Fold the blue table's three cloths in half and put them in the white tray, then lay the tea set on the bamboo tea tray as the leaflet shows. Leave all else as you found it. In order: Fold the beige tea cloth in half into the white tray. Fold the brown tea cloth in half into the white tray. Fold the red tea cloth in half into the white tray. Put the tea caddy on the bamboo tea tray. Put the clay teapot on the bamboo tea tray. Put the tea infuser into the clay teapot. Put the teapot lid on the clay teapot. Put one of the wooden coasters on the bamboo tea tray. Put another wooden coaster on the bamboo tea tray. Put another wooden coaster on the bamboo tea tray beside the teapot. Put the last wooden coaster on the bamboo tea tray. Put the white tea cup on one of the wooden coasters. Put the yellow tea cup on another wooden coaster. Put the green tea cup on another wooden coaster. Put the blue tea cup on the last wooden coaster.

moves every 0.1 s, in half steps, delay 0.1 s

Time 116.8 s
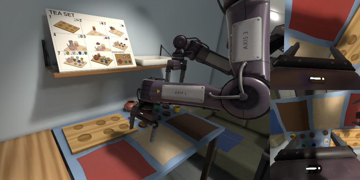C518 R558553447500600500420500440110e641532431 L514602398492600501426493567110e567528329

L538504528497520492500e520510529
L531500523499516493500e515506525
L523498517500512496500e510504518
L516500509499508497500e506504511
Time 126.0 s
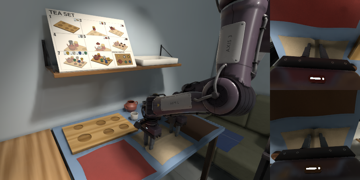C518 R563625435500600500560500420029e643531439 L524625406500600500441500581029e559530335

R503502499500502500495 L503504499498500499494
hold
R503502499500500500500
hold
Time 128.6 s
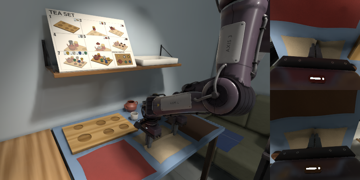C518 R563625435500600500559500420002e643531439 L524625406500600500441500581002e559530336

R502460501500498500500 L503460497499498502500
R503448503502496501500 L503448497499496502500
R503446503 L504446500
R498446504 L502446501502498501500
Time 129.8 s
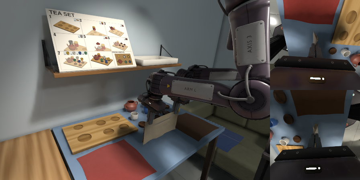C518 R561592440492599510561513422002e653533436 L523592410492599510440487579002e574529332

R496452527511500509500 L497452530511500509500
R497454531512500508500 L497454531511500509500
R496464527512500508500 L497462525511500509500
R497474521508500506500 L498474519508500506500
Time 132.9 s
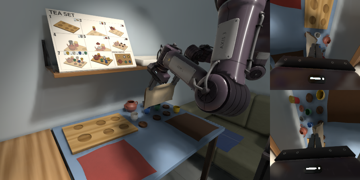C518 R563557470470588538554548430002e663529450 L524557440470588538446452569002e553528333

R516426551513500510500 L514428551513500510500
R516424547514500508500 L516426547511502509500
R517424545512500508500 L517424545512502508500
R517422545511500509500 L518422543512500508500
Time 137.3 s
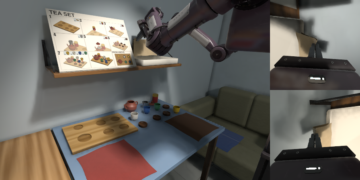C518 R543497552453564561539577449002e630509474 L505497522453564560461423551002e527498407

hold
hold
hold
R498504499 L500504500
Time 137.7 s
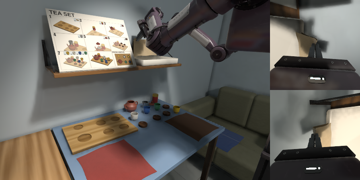C518 R543497552453564560539577449002e630509474 L505497522453564560461423551002e527498407

R497514501 L497512501
R499522502 L497520501
R500526500 L498524499500502500500
R502524496 L502524496
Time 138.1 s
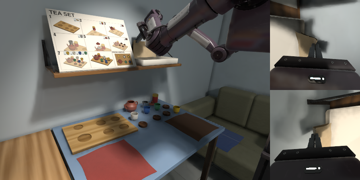C518 R543501553453564560539577449002e631510474 L504501523453564560461423551002e526499406

R504522491500498500500 L506522492
R510520483 L510520483
R516518479499500497500 L514518478499500497500
R517518477 L518518475
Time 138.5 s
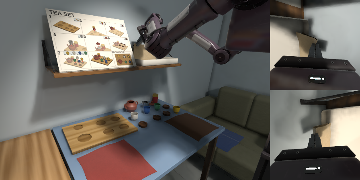C518 R544506551453565560540576449002e634512473 L505506521453565560461424551002e525501404

R517518477498500499500 L517518477498500499500
R515520476496500498500 L514520478498500499500
R514520478 L514520480496500498500
R514520480499500497500 L514520478
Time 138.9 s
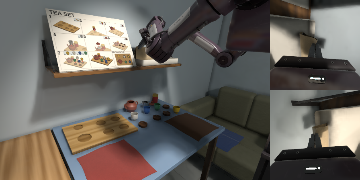C518 R548511546454567559541575448002e637516469 L509511517454566559460425553002e526505400

R515518481497500497500 L516518479499500497500
R516518479 L516518479499500497500
R514520478498500499500 L514518478496500498500
R516520479496500498500 L514520478496500498500
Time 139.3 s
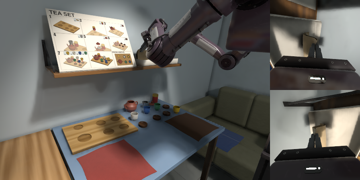C518 R551516542455568558542573446002e640519466 L512515512455568558459427554002e527509397

R515518481496500498500 L514520480497500497500
R514520480497500497500 L514522480497500497500
R514520480497500497500 L514520480496500498500
R514522478497500497500 L514520480496500498500
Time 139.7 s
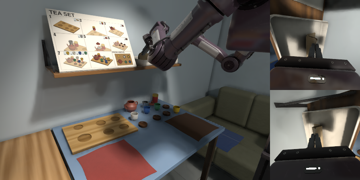C518 R554520538456570556543571445002e643522463 L515520508457570556457429556002e528512394

R514520480496500498500 L514520480497500497500
R515520481496500498500 L514522478
R514520480497500497500 L514520480496500498500
R514522480497500497500 L514522480
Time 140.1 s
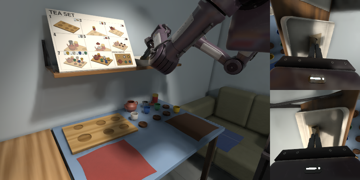C518 R557525534458573554545569443002e645525459 L518525504458572555456431557002e529515390

R513520482 L515520482496500498500
R512516483498500499500 L512516483
R509510489498500499500 L508512488
R503506493 L503506493
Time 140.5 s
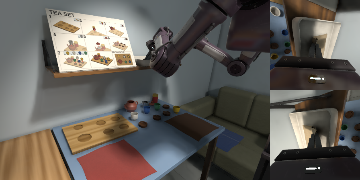C518 R560530531459574553546567442002e648526457 L521530501459574553455433559002e530517388

R500500496 L502500496501500498500
hold
hold
hold
hold
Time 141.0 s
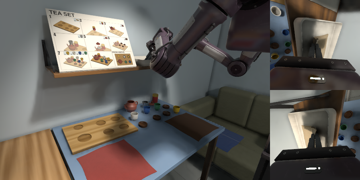C518 R560530531459574553546567441002e649527456 L521530501459574553455433559002e530517387

R502498496 L502496496
hold
R502498496
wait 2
R504496495498500499500 L503496493498500499500
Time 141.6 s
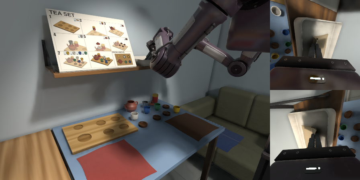C518 R560530531459574553546567441002e649527456 L521530501459574553455433559002e530517387

R506494492497500497500 L504494491496500498500
R508492488495500496500 L508494488495498496500
R510490487494502495500 L508494486494498495500
R510492487495502496500 L508494486495500498500
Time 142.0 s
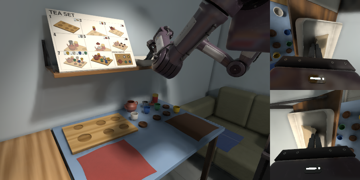C518 R561529529460576551547565440002e646527454 L522529499460576551453435560002e533518388

R507494490497500497500 L505494489496500498500
hold
hold
hold
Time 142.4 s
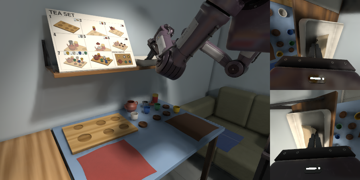C518 R562528528462579549548562438002e643527452 L523528498462578549452438562002e536519388

hold
R502498496500500500511 L502498496500500500511
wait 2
R501498498
hold
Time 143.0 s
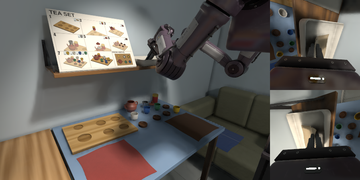C518 R562528528462579549548562438012e643528451 L523528498462578549452438562013e536519388

hold
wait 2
R503490493 L502492495501500498500
R507482490 L507482490
R510474483 L511474485
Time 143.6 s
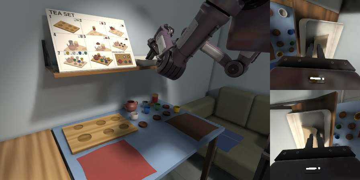C518 R563528528462579549548562438013e642528451 L523528497462579549452438562013e536520389

R514468478500500500503 L514468480500500500503
R514466478 L515466476
R514464478502500501506 L517466477502500501506
R517466477503500503500 L517466477503500503500
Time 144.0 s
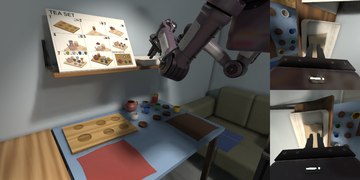C518 R565522524462579549548562438013e638528447 L526522494462579549452438562014e539521389

R520472476503500503504 L517472477503500503504
R519480473504500502500 L519482473504500502500
R520488470504500502505 L522488471504500502505
R523492469504500502500 L523492469503500503500
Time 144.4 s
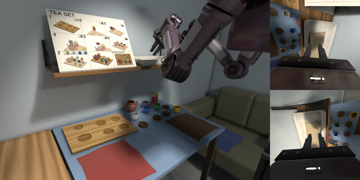C518 R569516519460577551547564439023e636529441 L530516489461577551453436560023e541522387

R525494470504500502500 L523494469
R521496472504500502500 L520496472502500501500
R514498478 L516498479502500501500
R508498488 L509500489
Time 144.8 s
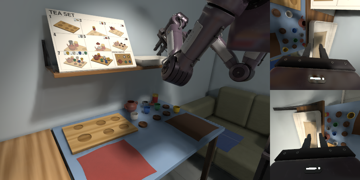C518 R574514513459575553546567441028e640531435 L535514482460575553454434559028e540524383

hold
R500500500
hold
hold
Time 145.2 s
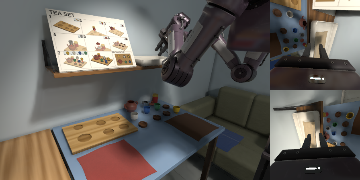C518 R575514511459575553546567441028e641531434 L536515481460575553454434559028e540524382

hold
R509518491499500502504 L509518491500500500504
R517540486498500499509 L517540486498500499509
R527562479496502498500 L526560481496500498500
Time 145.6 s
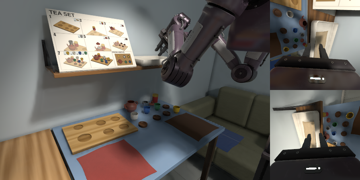C518 R575516511459575553546567441028e643532433 L537516481460575552454434559028e539524381

R535578476493502497513 L533576476495498496513
R540584474492500494500 L538586474492498494500
R540586474491500491503 L540586474490500493503
R540586474487500490500 L542586475489502491500
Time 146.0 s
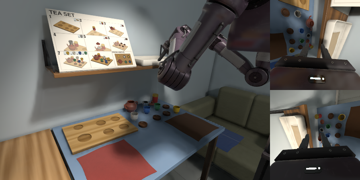C518 R582532506462578549547562438041e659533428 L543533476461578549452438562041e535525373

R542586475485500489503 L543586473486500487503
R544586472483500488500 L545586474484500486500
R546584472482500487503 L546586472482500485503
R546584472482500485500 L546584471481500485500
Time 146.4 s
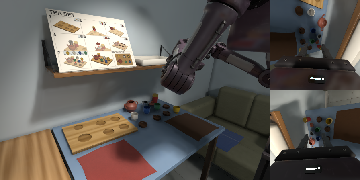C518 R592552501469586540552551431047e669532421 L553552471468586540447449568047e538527369

R546584471482500485500 L546584471481500485500
R547584469481500485500 L547584469482500485500
R546584466481500485500 L548584467482500485500
R547584464481500485500 L548584462481500485500
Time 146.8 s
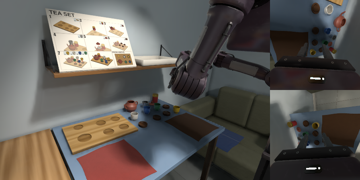C518 R602571495479594527557534425050e671531416 L563571465479594527442465574050e546530366

R548584462481500485500 L548584462481502485500
R545582463482500485500 L545580463482502485500
R541580468483500488500 L539580467483500488500
R533578471485500489500 L532578473485500489500
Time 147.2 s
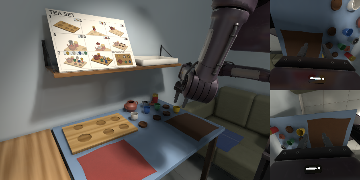C518 R613591487490599513560516421050e674530414 L574591457490599513440484578050e555532364

R528578473489500491500 L526576477489500491500
R522576475490502493500 L519576478491502491500
R520572476492504494500e507500519 L515572482493504492500
R512560483495504496500e503500517 L510562487495504496500
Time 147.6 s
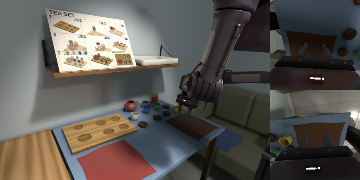C518 R619609481497600503560504420050e678530419 L580609452497600503439496579050e559533366

R507548490 L506548492
R504538495 L502538496
R502532496500500500500 L499534497
R498526499 L499528497500500500500
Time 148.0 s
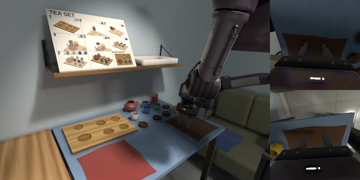C518 R621621479499600501559501419050e680530423 L582621450499600500441499580050e559532370

R498520499 L499522497
R499512497 L501512498
R499504497500500500500 L501504498
hold
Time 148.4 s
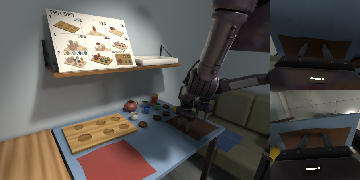C518 R621625480500600500559501419051e679530425 L581625450499600500441499581050e560531373

hold
R499502497500500500493 L501502498500500500493
hold
hold
R499502497501500503504 L501502498503500499504
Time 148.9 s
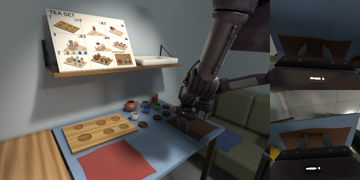C518 R621625480500600500559500419050e679530426 L581625450499600500441500581050e560531373

hold
R499502497500500500500 L498502499500498500500
R499502497500500500495 L498502499500498500495
hold
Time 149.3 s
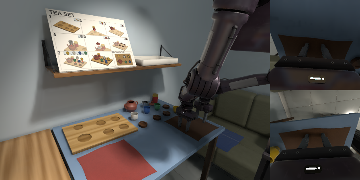C518 R621625479500600500559500419044e679530426 L582625450500600500441500580044e560532373

hold
hold
hold
hold
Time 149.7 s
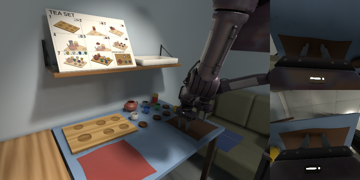C518 R621625479500600500559500419039e679530425 L582625450500600500440500580039e560532373

R498502499500500500494 L498502499500500500494
hold
hold
R499502497502500501495 L499502497502500501495
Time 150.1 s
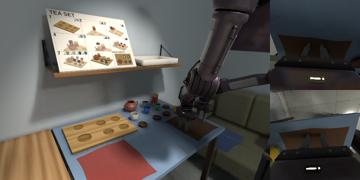C518 R621625479500600500559500419034e678530426 L582625450500600500440500580034e560531373

hold
hold
R499502497499500502495 L499502497500500500494
hold
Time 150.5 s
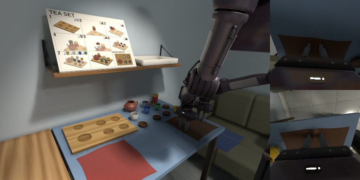C518 R621625479500600500559500419025e679530426 L582625450499600500441499580024e560532373

hold
R498502499500500500494 L498502499500500500495
hold
hold
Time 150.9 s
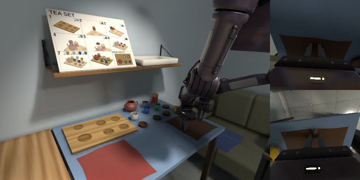C518 R621625479500600500559500419020e679530426 L582625450500600500441500581019e560532373

R499502497502500501494 L496502498500500500494
hold
hold
hold
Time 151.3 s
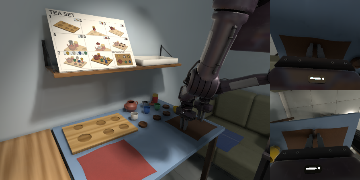C518 R621625479500600501559501419014e679530426 L582625451500600500441500581014e560531373

R501502498500500500495 L499502497502500501496
hold
hold
hold
